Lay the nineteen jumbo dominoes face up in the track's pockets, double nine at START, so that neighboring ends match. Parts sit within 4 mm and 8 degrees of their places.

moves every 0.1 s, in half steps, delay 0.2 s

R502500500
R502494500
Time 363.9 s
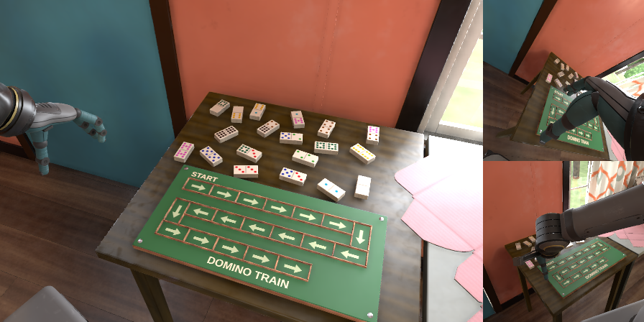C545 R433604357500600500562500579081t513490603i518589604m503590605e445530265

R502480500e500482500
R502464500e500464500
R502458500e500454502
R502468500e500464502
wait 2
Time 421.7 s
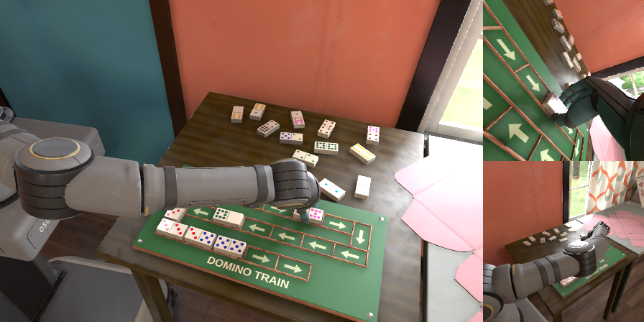C545 R534652363521597493534500594023t512521604i517557605m503557605e442589329

R500500500t500503499i500498499m500499499
Rt499499500i500501500m500501500
Rt499499500m500501500
Rt500498500i500502500m500502500
R500492498t500498500i500502500m500503500
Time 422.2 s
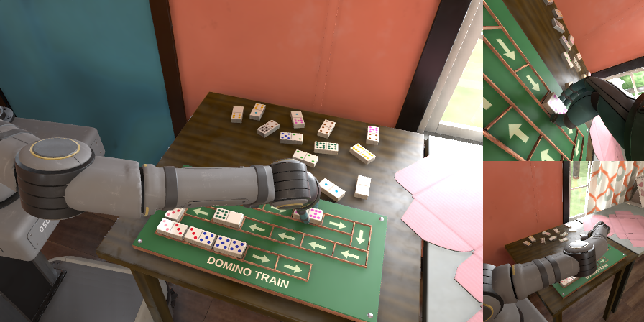C545 R534652363521597493534500594026t512519605i518558605m503558605e443589329

R500484500500502500500t500495500i500506500m500506500
R500470508500504500500t500495500i500506500m500506500
R500462524500510502500t501496500
R498462560502524504500
R495472600502538506500
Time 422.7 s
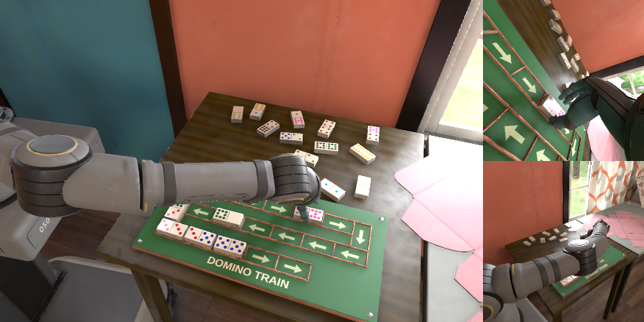C545 R534649364521598492535500594037t512515605i518564605m503564605e442587329

R487484636504554508500e514420554
R477494656506562508500e517408586
R465498664508568508500
R455500664510568508500
R445496658512570506500
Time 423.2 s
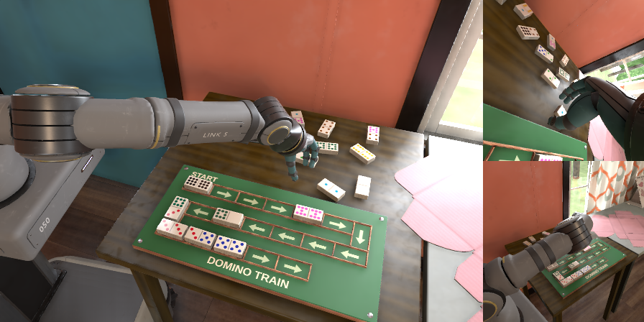C545 R531645389512599488565501576039t513514605i518565605m503565605e445573337

R435496652512570506500
R425494647512572504500
R415494643512572504500e437474660
R405498637512570502500e435492636
R401506627512566500500e441508612
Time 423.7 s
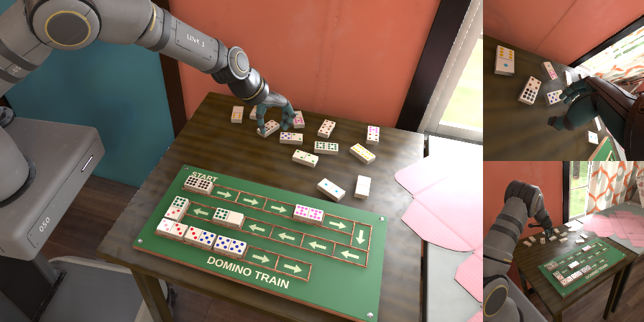C545 R517645424502600493594501534039t513513605i518565605m503565605e440554376

R411518603508554500500
R429526573506540500500
R458526540504522500500
R480520518
hold
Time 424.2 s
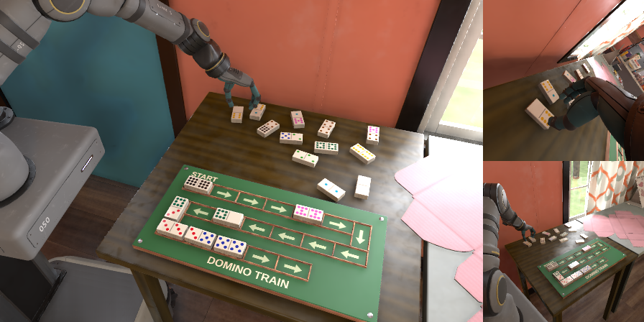C545 R499648448500600499600500492039t513513605i518565605m503565605e429555399

R500504500
hold
hold
R502516498500502500500
R502530498t500504500i500498500m500497500
R502536498t500506500i500496500m500495500
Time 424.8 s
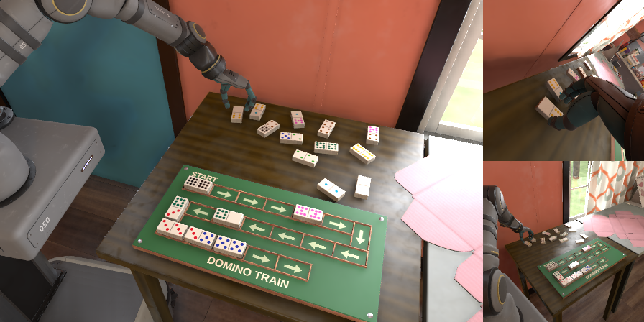C545 R497650449500600500600500490039t513513605i518565605m503565605e428557402

R502528498t500506500i500495500m500495500
R500514498t500505500i500495500m500495500
Rt500505500i500496500m500495500
Rt500504500i500496500m500495500
R500500500t500499500i500496500m500499500
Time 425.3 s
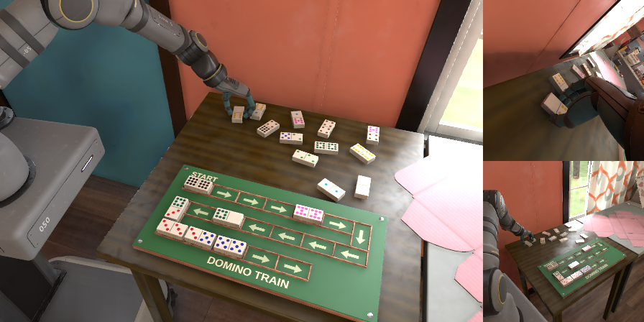C545 R498656449500600500599500489028t513519605i518560605m503560605e429561404

Rt500505499i500498500m500499499
R500498500t501510498i500496499m500497499
R500490498t501516496i500494498m500496498
R500476496t501514496i500493498
R500456494500498500500t501514496i500491498m501494498
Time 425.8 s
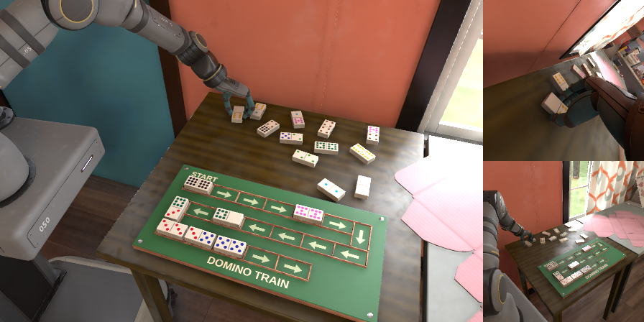C545 R498656449500600500599500489025t513521605i518558605m503558605e429561404

R498440484500494500500
R496444456500484500500
R497456420500472500500
R497476378500458500500
R499490352500450500500
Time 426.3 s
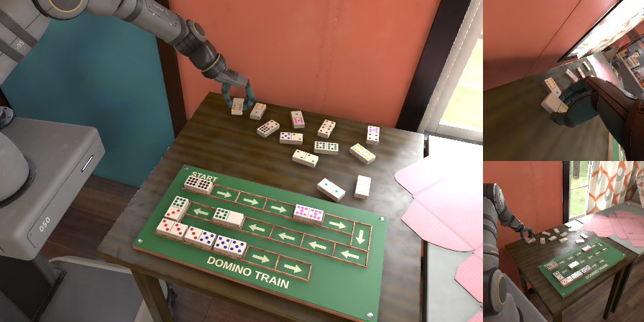C545 R497648447500600500600500493023t513522604i518558605m504558605e427554400

R501500348500448502500
R503502360500450502500e480474486
R509500368500450502500e494490494
R521498362500446500500e516502480
R531498348500442500500e544514452
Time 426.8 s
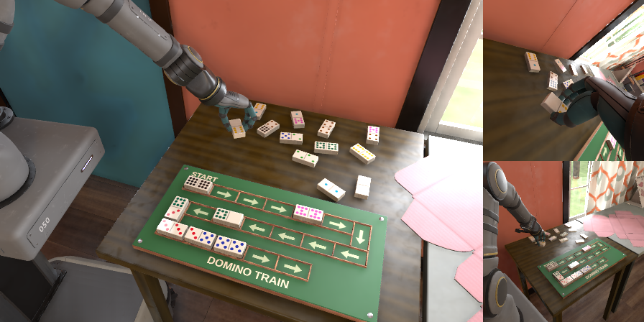C545 R497645417500600500596500528023t513522604i518558605m504558605e423541389

R543500340500440500500
R549500342500438500500
R559500346500438500500
R565500350500440502500
R571502357502440502500
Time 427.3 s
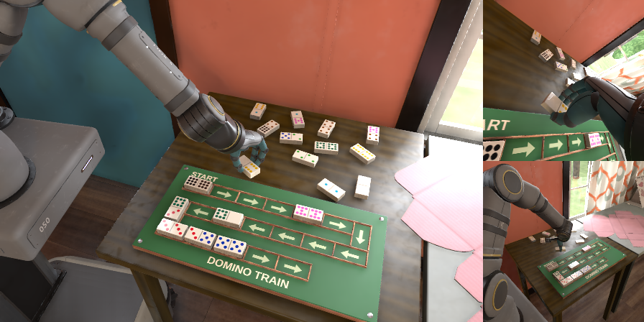C545 R505645385501600500575500566023t513522604i518558605m504558605e431545380

R569508370502446502500
R559514398502456500500
R542516432500470498500
R524510466
R512506488500494498500
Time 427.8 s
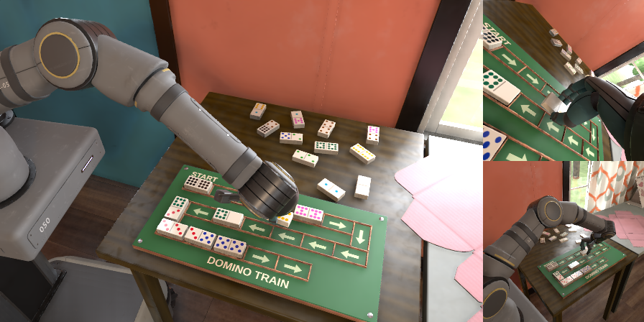C545 R519646355499600500540500592023t513522604i518558605m504558605e448567361

hold
R502500500
hold
hold
R500508498500506500500
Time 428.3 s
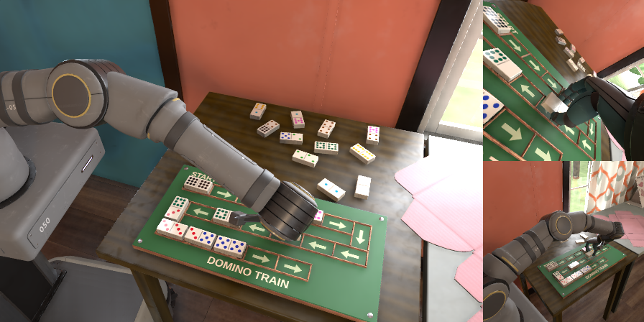C545 R522648351500600500533500594023t513522604i518558605m504558605e450575355

R502516498500510500500
R500520498
R500516498
R500512500
R500508500
hold
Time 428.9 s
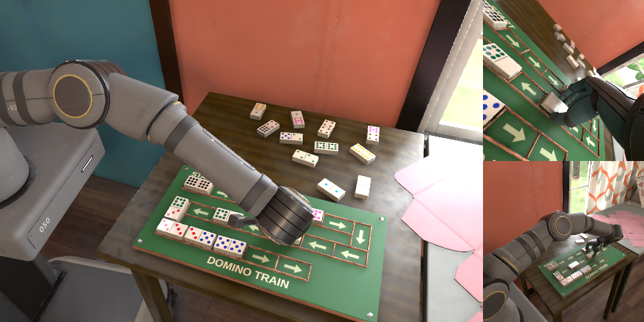C545 R522651350500600500537500593023t513522604i518558605m504558605e450575356

hold
hold
R500500498t501510498i499493498m500496499
Rt500503500i500498500m500499500
Rt500499500i500501500m500501500
Rt500499500i500502500
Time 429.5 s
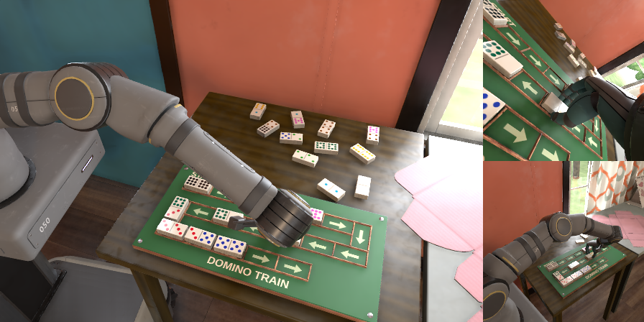C545 R522652350500600500537500593023t513522604i518558605m504558605e450576355

R500494498t500498500i500502500m500502500
R500484500t500498500i500502500m500502500
R500468500t500494500i500505500m500506500
R498458500t500494500i500505500
R498458498
